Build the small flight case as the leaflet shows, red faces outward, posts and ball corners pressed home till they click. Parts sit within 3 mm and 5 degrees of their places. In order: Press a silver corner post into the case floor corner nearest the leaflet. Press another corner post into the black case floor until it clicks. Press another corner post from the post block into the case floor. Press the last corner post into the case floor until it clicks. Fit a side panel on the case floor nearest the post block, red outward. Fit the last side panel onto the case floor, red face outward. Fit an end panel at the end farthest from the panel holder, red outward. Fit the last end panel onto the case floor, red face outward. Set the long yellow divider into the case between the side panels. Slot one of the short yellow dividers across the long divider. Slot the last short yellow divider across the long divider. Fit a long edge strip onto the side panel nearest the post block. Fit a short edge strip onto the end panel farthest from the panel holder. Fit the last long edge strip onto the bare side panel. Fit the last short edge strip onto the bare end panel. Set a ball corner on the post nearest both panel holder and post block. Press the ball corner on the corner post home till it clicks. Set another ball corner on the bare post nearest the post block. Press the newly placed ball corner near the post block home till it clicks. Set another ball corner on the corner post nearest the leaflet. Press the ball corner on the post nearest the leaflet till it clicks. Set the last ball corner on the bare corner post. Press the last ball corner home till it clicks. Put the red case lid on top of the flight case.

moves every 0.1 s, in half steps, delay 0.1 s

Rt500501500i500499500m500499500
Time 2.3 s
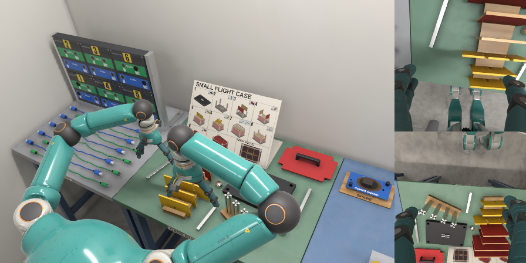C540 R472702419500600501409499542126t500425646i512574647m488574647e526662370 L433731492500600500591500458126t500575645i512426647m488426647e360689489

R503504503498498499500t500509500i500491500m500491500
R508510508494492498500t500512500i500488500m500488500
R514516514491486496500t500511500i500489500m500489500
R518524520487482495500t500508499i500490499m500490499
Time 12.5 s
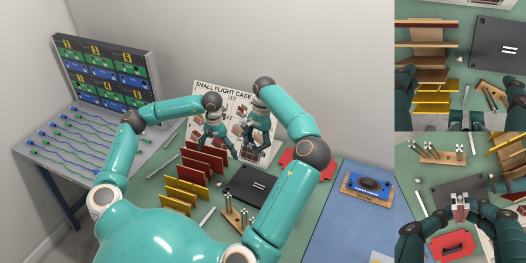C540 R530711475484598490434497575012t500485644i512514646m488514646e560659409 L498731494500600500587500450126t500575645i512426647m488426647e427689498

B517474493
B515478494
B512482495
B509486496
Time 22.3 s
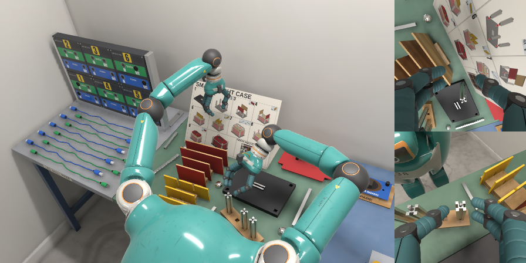C540 R503738455436569466448494585033t500475646i512524647m488524647e585692415 L495716541499600501586500550044t500532645i512470646m488470646e437678498

R498510499
R496520500
R493532497
R491542496
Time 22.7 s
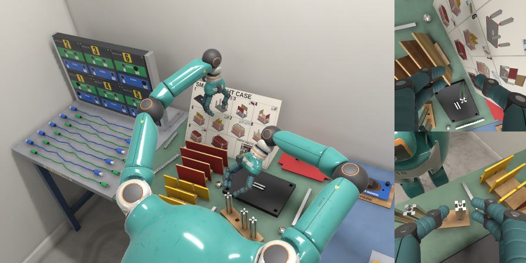C540 R502741455436569466448494585033t500475646i512524647m488524647e585694416 L495716541499600501586500550044t500532645i512470646m488470646e437678498

R488550493e498520506
R488550493
R490538494
R493526497
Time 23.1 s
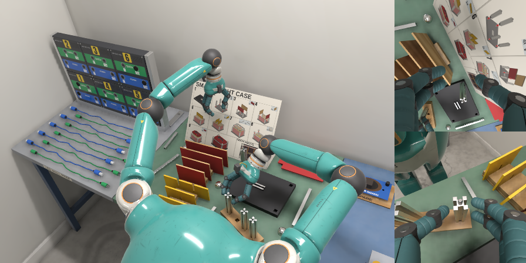C540 R499751454436569466448495585033t500475646i512524647m488524647e584699417 L495716541499600501586500550044t500532645i512470646m488470646e437678498

R498512499
R500504500
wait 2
Rt500505500i500495500m500495500
hold
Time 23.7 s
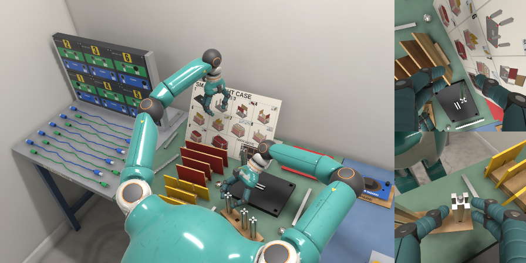C540 R499754453436569466449494586033t500475646i512524647m488524647e584700417 L495716541499600501586500550044t500532645i512470646m488470646e437678498

Rt500505500i500495500m500495500
Rt500505500i500495500m500495500
Rt500505500i500495500m500495500
Rt500505500i500495500m500495500
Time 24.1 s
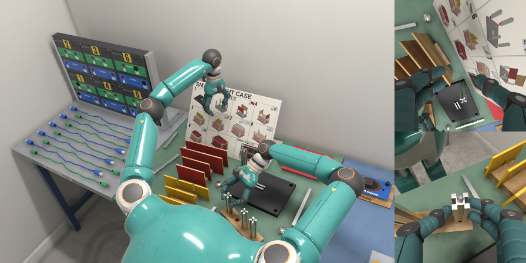C540 R499753453436569466449494586020t500481646i512518647m488518647e584700417 L495716541499600501586500550044t500532645i512470646m488470646e437678498

Rt500503500i500495500m500495500
Rt500507497i500495498m500495498
Rt500520490i500485494m500486494
Rt500532481i500476488m500477488
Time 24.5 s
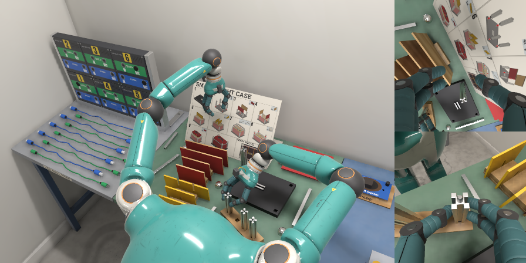C540 R499753453436569466449494586016t500483646i512516647m488515647e584700417 L495716541499600501586500550044t500532645i512470646m488470646e437678498

R500494500t500534479i500473486m500474487
R500482500m500474487
R502466501
R504452502500502500500e503470493
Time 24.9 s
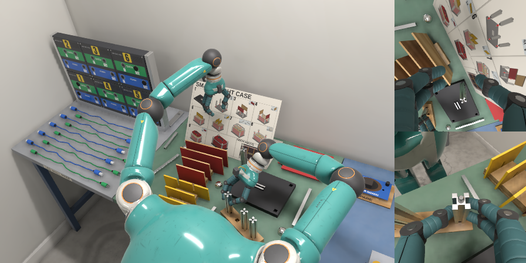C540 R499751453436569466448494586013t500485644i512515646m488515646e585698417 L495716541499600501586500550044t500532645i512470646m488470646e437678498

R515458506500508496500
R534476512501518492500
R551492519502526490500
R565496525502534490500
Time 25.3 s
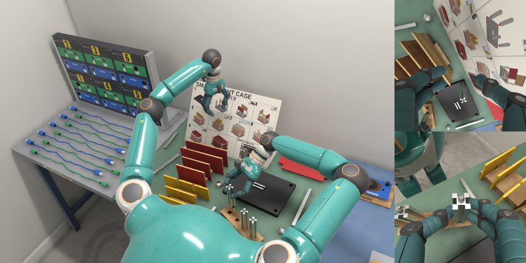C540 R504744456436572473457496590013t500485644i512515646m488515646e588692412 L495716541499600501586500550044t500532645i512470646m488470646e437678498

R571498527502538490500e534476449 L500500500
R575500529502542490500e529474451
R575500529501542492500
R573500528502542494500
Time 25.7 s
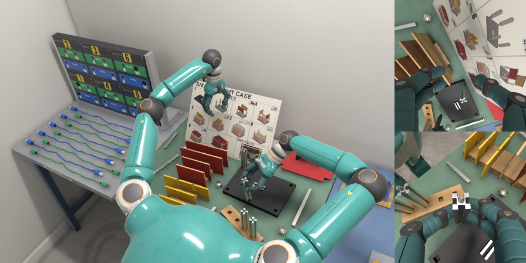C540 R520743462436577493485496599013t500485644i512515646m488515646e595687401 L495716541499600501586500550044t500532645i512470646m488470646e437678498

R575502529503542497500
R573500528504542500500
R575504529504542502500
R573506528505542504500e517500459
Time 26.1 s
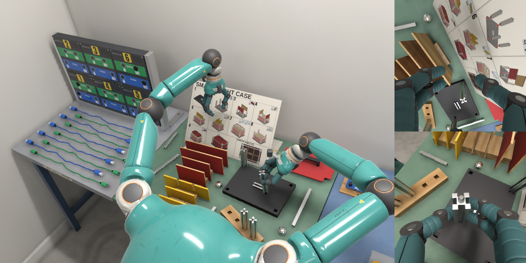C540 R536744469439577515517494598013t500485644i512515646m488515646e600687390 L495716541499600501586500550044t500532645i512470646m488470646e437678498

R573510528506540507500e515500459
R574512526505540509500
R570514525504538510500
R559510525504532510500
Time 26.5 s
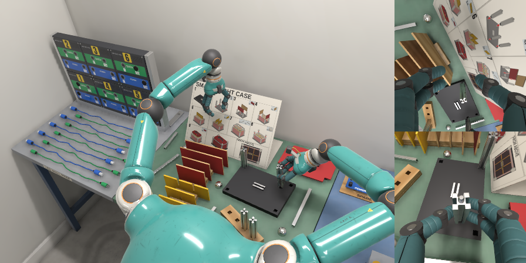C540 R553746476442573537547493588013t500485644i512515646m488515646e604689382 L495716541499600501586500550044t500532645i512470646m488470646e437678498

R542512518503524508500
R528508512504516506500
R515502506503508503500
R506500502t500532481i500472486
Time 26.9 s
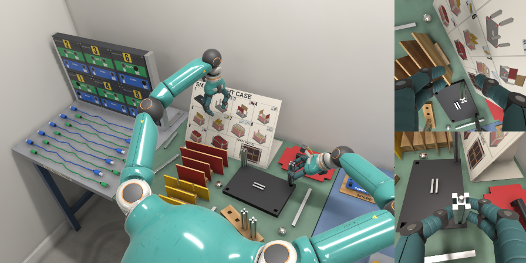C540 R562748479445568548561494579013t500485644i512515646m488515646e605691379 L495716541499600501586500550044t500532645i512470646m488470646e437678498

hold
hold
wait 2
R498502499
R496504498500498500500
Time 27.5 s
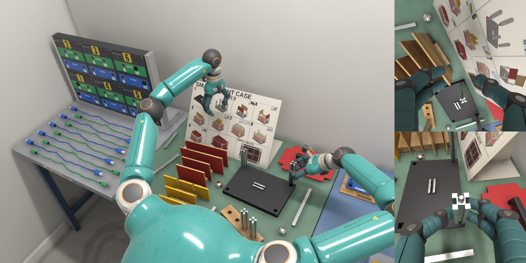C540 R562748480445568548561494579013t500485644i512515646m488515646e605691379 L495716541499600501586500550044t500532645i512470646m488470646e437678498

R496504498500496500500
R498504499502496501500
R498502499
hold
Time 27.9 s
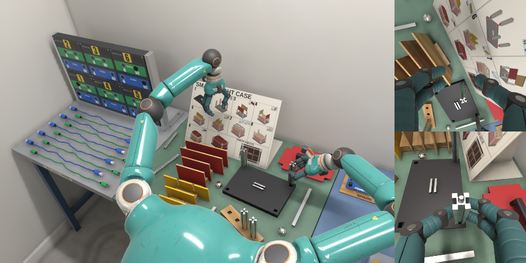C540 R561749479443568547559494580013t500485644i512515646m488515646e605692380 L495716541499600501586500550044t500532645i512470646m488470646e437678498

R500506500
R500512500
R500514500
R500514500
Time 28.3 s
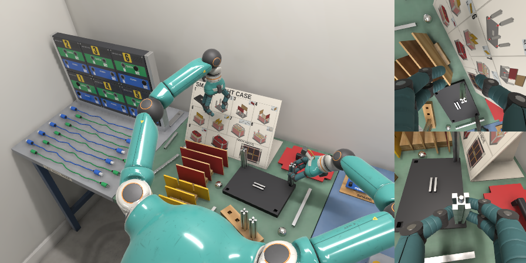C540 R561750479443568547559494580013t500485644i512515646m488515646e605693380 L495716541499600501586500550044t500532645i512470646m488470646e437678498

R500510500
hold
hold
R500510500
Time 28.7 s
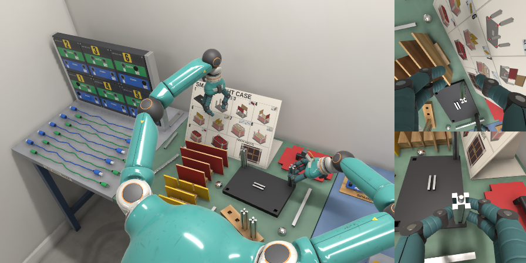C540 R561752479443568547559494580013t500485644i512515646m488515646e605694380 L495716541499600501586500550044t500532645i512470646m488470646e437678498

R500520500
R500524500
R501528498e499506508
R501528498t500531482i500472485m500474487
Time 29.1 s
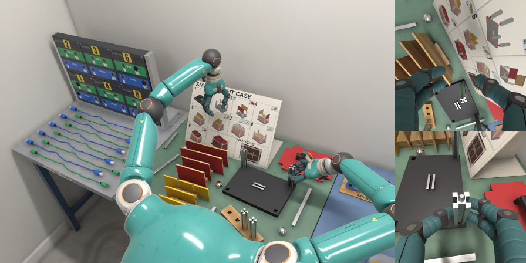C540 R561754480443567548559493580012t500485644i512515646m488515646e605695380 L495716541499600501586500550044t500532645i512470646m488470646e437678498

Rt500532481i500473487
hold
hold
R500518500
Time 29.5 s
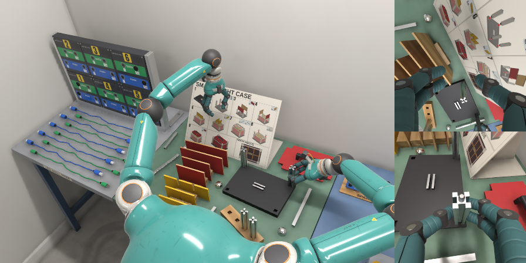C540 R561754479443567548559493580012t500485644i512515646m488514646e605695380 L495716540499600501586500550044t500532645i512470646m488470646e437678498

R500508500
R500500500
R498492499
R498492499
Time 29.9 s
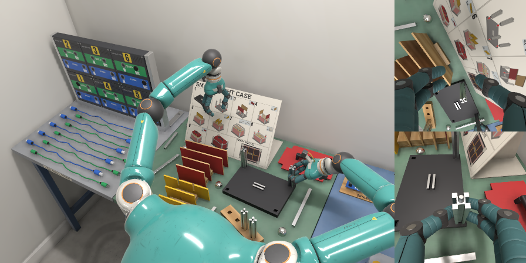C540 R561753479443568547559494580012t500485644i512515646m488515646e605694380 L495716541499600501586500550044t500532645i512470646m488470646e437678498

R500492500
hold
hold
R500500500t500526486i500479491m500480491
R500502500t500509497i500493498m500493498
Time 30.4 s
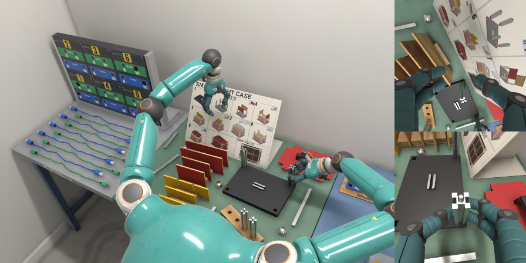C540 R561753479444568547559494580012t500485644i512515646m488515646e605694380 L495716541499600501586500550044t500532645i512470646m488470646e437678498

R500504500t500499500i500501500m500501500
R498504499t500498500i500502500m500502500
Rt500497500i500503500m500503500
R498504499t500496500i500503500m500503500
